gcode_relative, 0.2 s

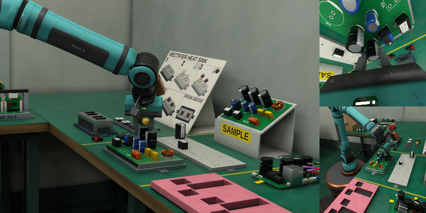R 561 -305 65, 34 29 -90, -65 76 0, 33. Camera -610 -1416 442, 73 66 -18, 67 -74 4

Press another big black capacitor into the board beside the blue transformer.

G91 G1 X-0.1 Y0.0 Z-8.1 A0.0 B0.0 C0.0 S0.0
